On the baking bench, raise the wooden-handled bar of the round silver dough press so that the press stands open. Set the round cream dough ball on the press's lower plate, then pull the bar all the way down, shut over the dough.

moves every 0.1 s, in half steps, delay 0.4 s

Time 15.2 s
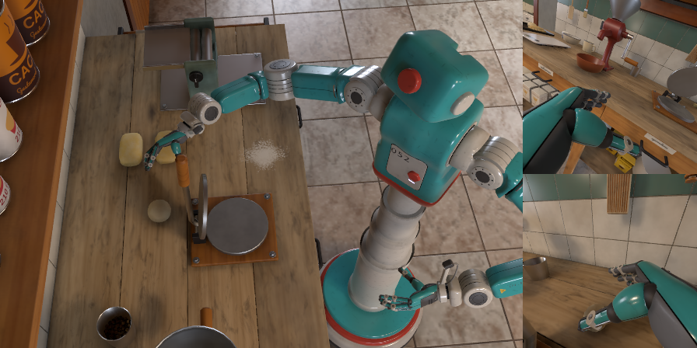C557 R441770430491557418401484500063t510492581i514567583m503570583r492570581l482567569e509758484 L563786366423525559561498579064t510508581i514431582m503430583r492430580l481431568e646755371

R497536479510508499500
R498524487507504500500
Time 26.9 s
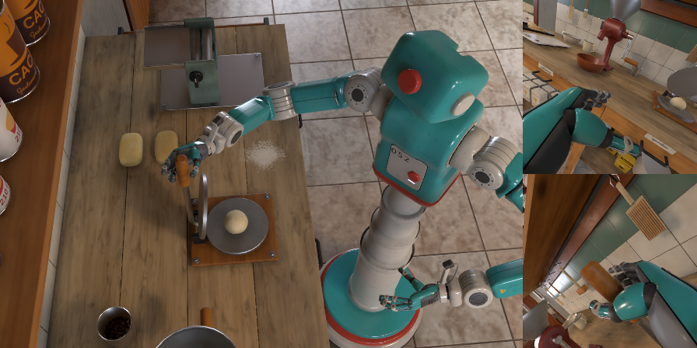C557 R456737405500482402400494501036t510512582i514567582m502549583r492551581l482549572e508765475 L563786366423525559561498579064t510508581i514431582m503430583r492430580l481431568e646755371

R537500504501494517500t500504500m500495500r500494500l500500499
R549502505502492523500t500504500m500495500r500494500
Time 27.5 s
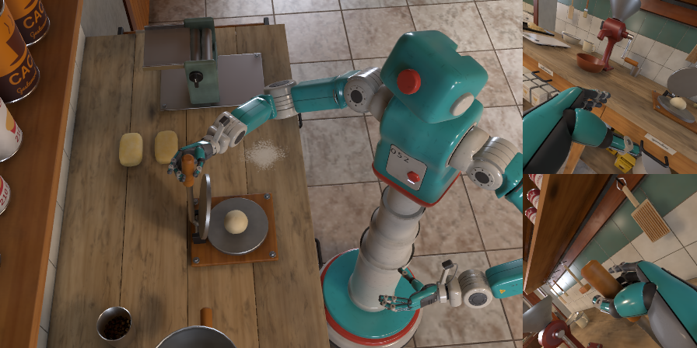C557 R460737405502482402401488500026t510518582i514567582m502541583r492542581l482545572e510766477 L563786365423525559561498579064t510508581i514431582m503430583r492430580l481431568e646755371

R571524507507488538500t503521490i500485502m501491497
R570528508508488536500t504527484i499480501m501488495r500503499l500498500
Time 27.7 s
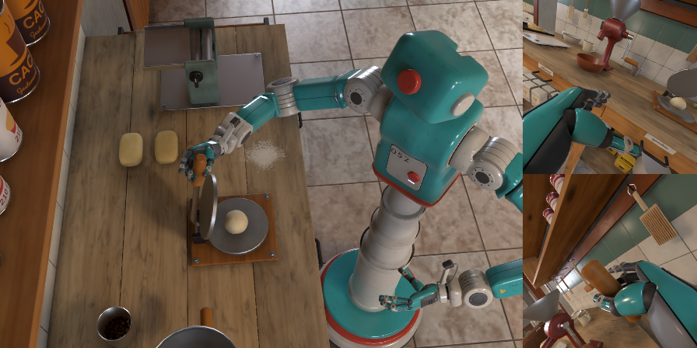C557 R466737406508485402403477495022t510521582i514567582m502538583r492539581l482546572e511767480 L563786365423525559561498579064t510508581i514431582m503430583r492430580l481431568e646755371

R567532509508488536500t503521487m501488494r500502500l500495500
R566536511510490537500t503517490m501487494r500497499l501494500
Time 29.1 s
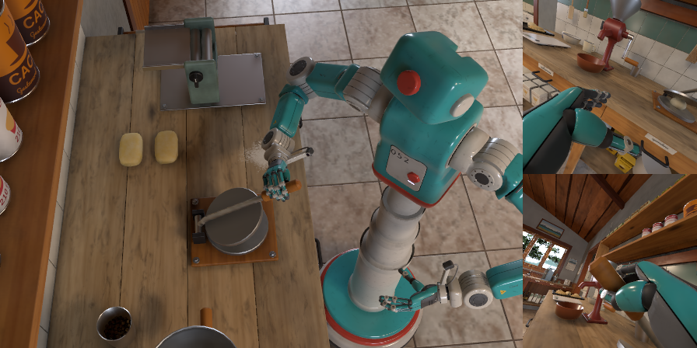C557 R509766408526528408462415463000t509531580i514545582m502537584r492541579l481547572e525768496 L563786365423525559561498579064t510508581i514431582m503430583r492430580l481431568e647754371

R516536508508502517500
R516538508507502516500
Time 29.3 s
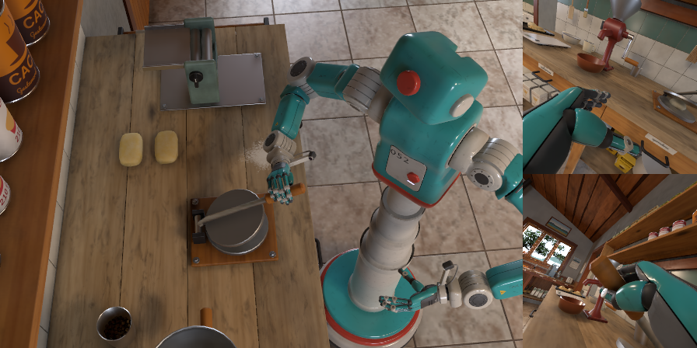C557 R510769408525532409467414461000t509532580i514546582m502537584r492541579l481547572e526769496 L563786365423525559561498579064t510508581i514431582m503430583r492430580l481431568e647754371

R515538507507502516500
R514538508506502518500t505518489r500497499l503493499
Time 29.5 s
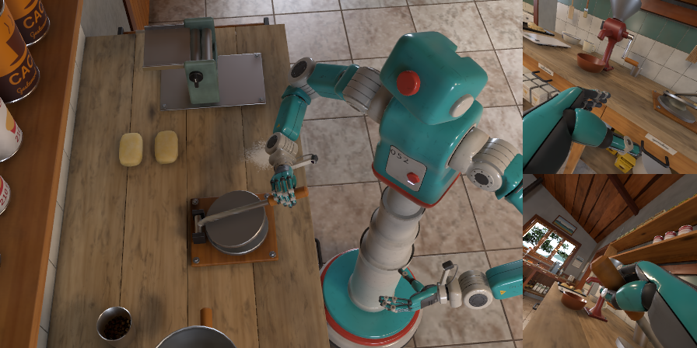C557 R512773408522537410476412458000t509532580i514546582m502537584r492541579l481547572e526769496 L563786365423525559561498579064t510508581i514431582m503430583r492430580l481431568e647754371

R512538507507502516500
R510536506507504516500t505522485i500495499m502484493l501498500
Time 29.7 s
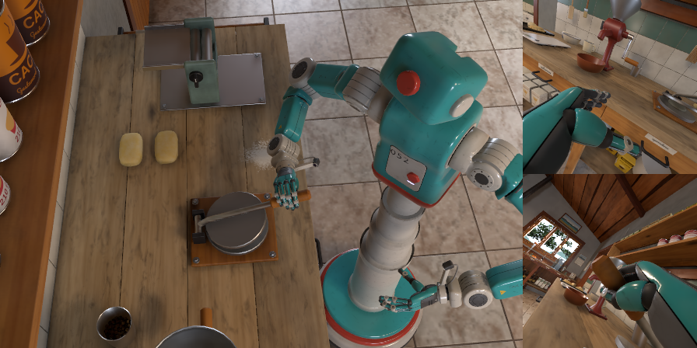C557 R514776408520540411481412456000t509533580i514546582m502537584r492541579l481547572e527770496 L563786365423525559561498579064t510508581i514431582m503430583r492430580l481431568e647754371

R509530508506504513500
R505520508504502509500
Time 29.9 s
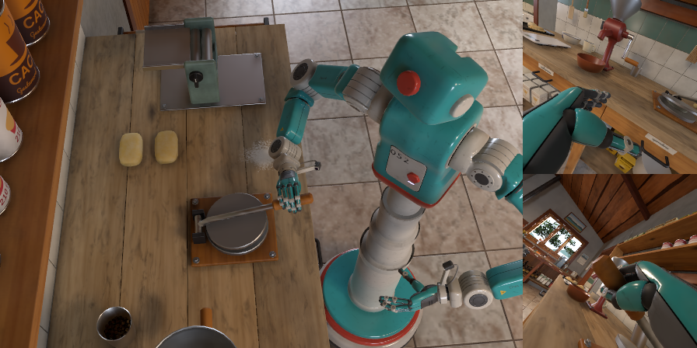C557 R515780408517543412487412454000t509533579i514546582m502537584r492541579l481547572e527770496 L563786365423525559561498579064t510508581i514431582m503430583r492430580l481431568e647754371

R502510508
Rt506520487i500496499m503482491
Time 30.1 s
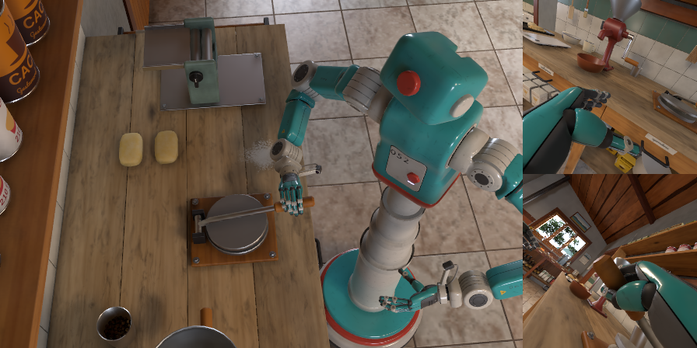C557 R516784408514546412493412453000t509534579i514546582m502537584r492541579l482548572e528771496 L563786365423525559561498579064t510508581i514431582m503430583r492430580l481431568e647754371

Rm503483492r500498500l501497500
hold
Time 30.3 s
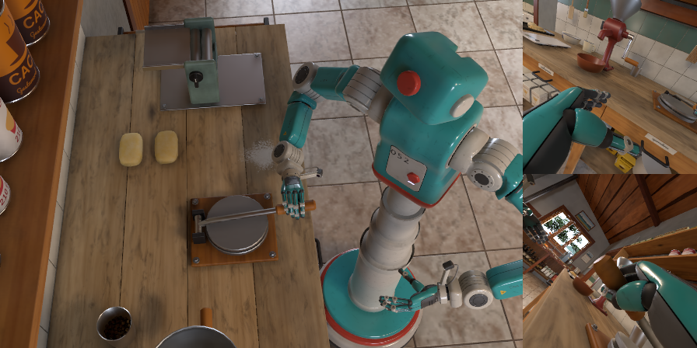C557 R517787408510549413498413451000t509534579i514545582m501537585r492540579l481548572e529772496 L563786365423525559561498579064t510508581i514431582m503430583r492430580l481431568e647754371

hold
Rt502510494i500498499m501490496r500498499l500498500
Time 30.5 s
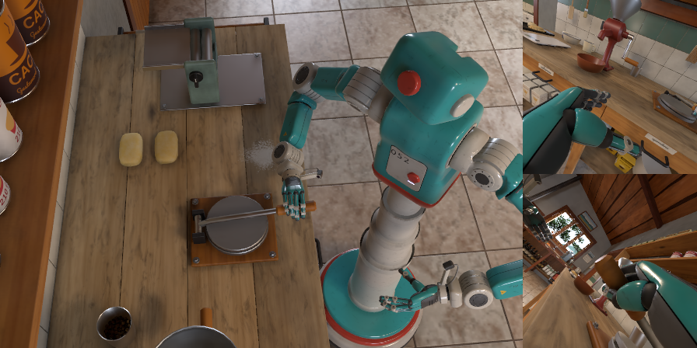C557 R517788409510550414500413450000t509535578i514546582m501539585r492541579l481549572e529772495 L563786365423525559561498579064t510508581i514431582m503430583r492430580l481431568e647754371

R501502510t500499500i500499500m500499500r500499500l500499500
R502500513t500497500i500502500m500502500r500502500l500502500
R498496518499504497500t500496500i500504500m500503499r500503500l500504500
R495488527500504496500t500486502i500510500m501513498r500508500l500508500
R490476539504502493500t501467503i500522499m501519496r500521499l501515496
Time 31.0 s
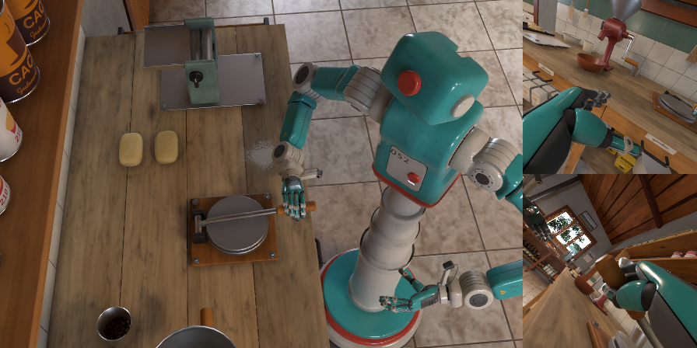C557 R517788409510550414500414450000t509536578i514546582m501539585r491542580l481550572e529772495 L563786365423525559561498579064t510508581i514431582m503430583r492430580l481431568e647754371

R485460547509500494500t503456499i500522498m501529494r501522498l501515495
R481448549512500496500t502466498i500513498m504525493r501520497l502508497
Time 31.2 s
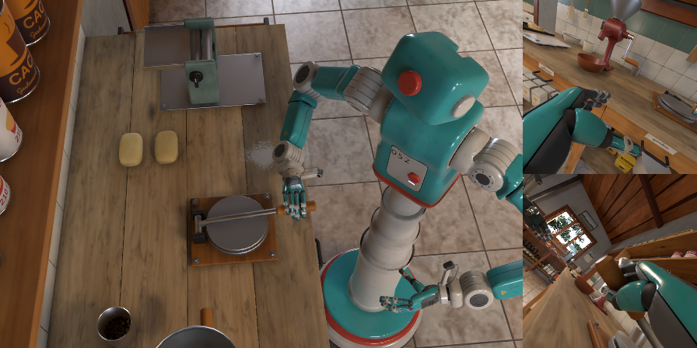C557 R517788409510550414500414450002t508534579i513548582m500543586r491543580l480551572e529772496 L563786365423525559561498579064t510508581i514431582m503430583r492430580l481431568e647755371

R481440542518500497500t501485498i500502499m502510498r501509499l501503499
R482434536523498498500t499500500i500497501m501499501r500501501e503430530
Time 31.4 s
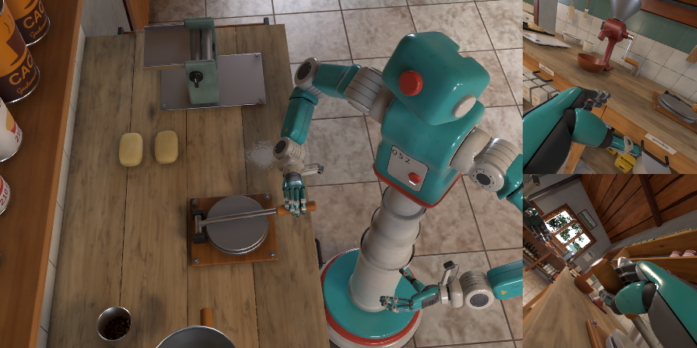C557 R517786412510551414498414449018t508525580i514555582m500551585r491553581l480557572e529770497 L563786365423525559561498579064t510508581i514431582m503430583r492430580l481431568e647755371

R487438529522498499500m499494503e513458520
R487448525518498502500e518482516
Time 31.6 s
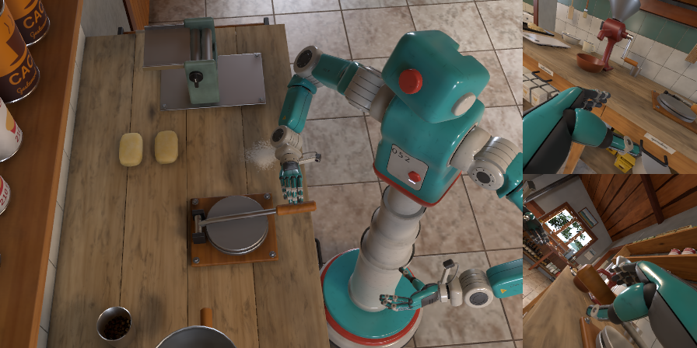C557 R515782417511554416497416446062t510498582i514571581m501568582r491567580l481568568e529765501 L563786366423525559561498579064t510508581i514431582m503430583r492430580l481431568e646755371

R488462519513500501500m500498501r500499500e512496507
R492474514510500499500l500501499e505498503
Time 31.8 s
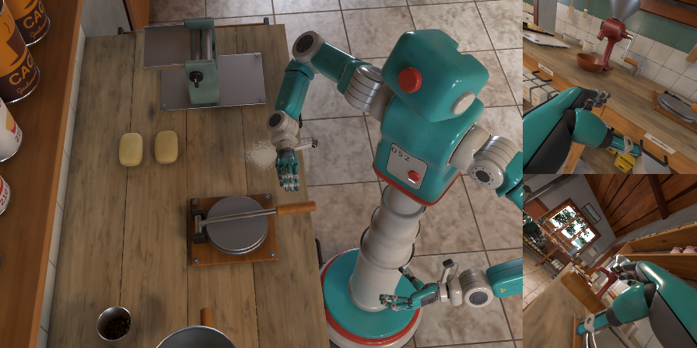C557 R513775422512560421496420439063t510489580i514571581m503576580r492573579l482568568e528756505 L563786366423525559561498579064t510508581i514431582m503430583r492430580l481431568e646755371

R496486507506500499500e502502501
R500494504
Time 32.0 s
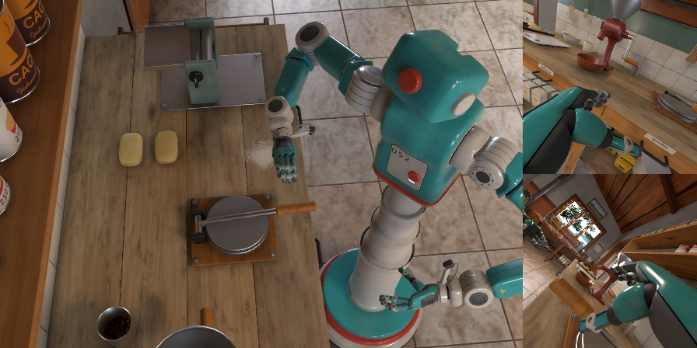C557 R512769425513566426497425434063t510492581i514570582m503572582r491571580l482568568e529751507 L563786366423525559561498579064t510508581i514431582m503430583r492430580l481431568e646755371

hold
Rt501500500
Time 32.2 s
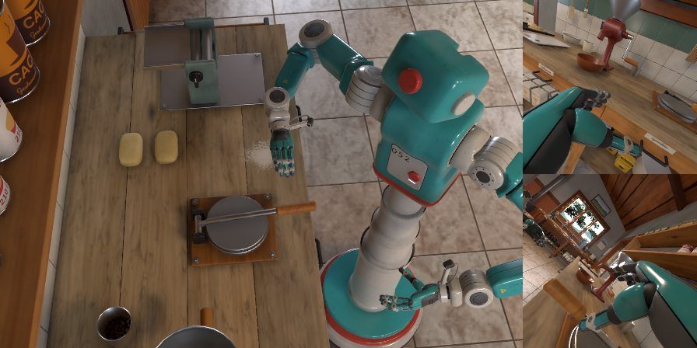C557 R510766426513569429497428430063t509492581i514569582m502570582r491571580l482568568e531751508 L563786366423525559561498579064t510508581i514431582m503430583r492430580l481431568e646755371

hold
hold
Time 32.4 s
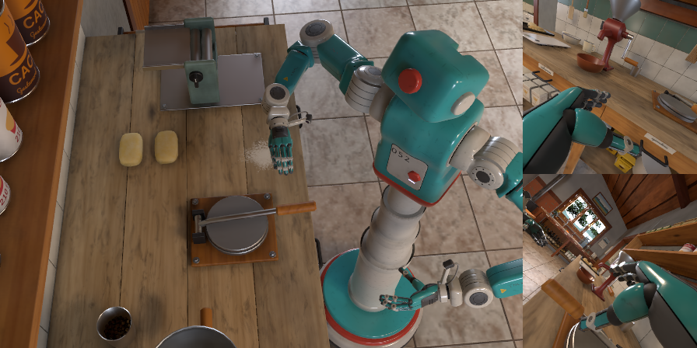C557 R510765427513570430497430429063t509492581i514569582m503570582r491570580l482567569e531751508 L563786366423525559561498579064t510508581i514431582m503430583r492430580l481431568e646755371

hold
hold
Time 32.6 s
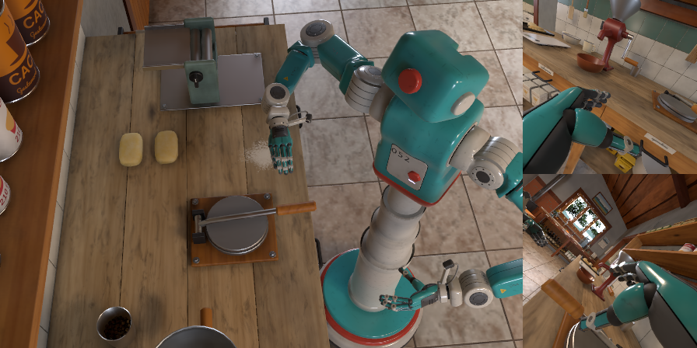C557 R510765427513570430497430429063t509492581i514569582m503570582r491570580l482567569e532751508 L563786366423525559561498579064t510508581i514431582m503430583r492430580l481431568e646755371

hold
hold
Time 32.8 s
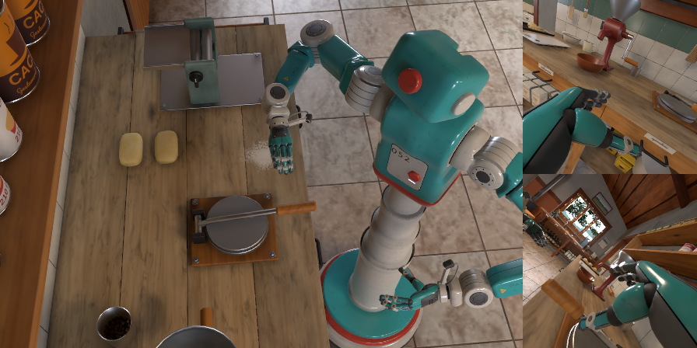C557 R510765427513570430497430429063t510493581i514569582m503570582r491570580l482567568e532751508 L563786366423525559561498579064t510508581i514431582m503430583r492430580l481431568e646755371

hold
hold
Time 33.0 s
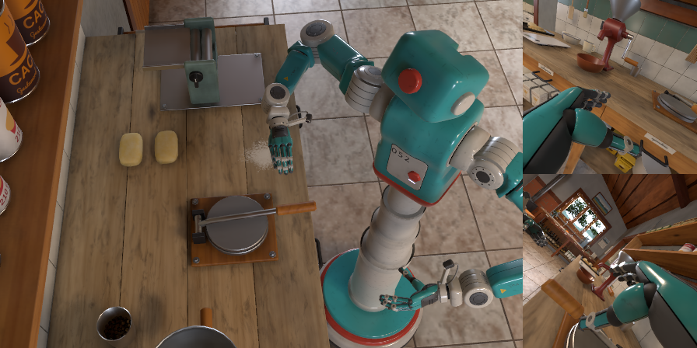C557 R510765427513570430497430429063t510493581i514569582m503570582r491570580l482567568e532751508 L563786366423525559561498579064t510508581i514431582m503430583r492430580l481431568e646755371

hold
hold
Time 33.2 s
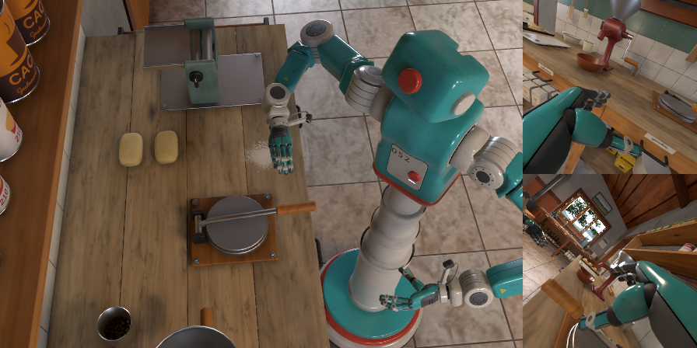C557 R510765427513570430497430429063t510493581i514569582m503570582r491570580l482568568e532751508 L563786366423525559561498579064t510508581i514431582m503430583r492430580l481431568e646755371

done
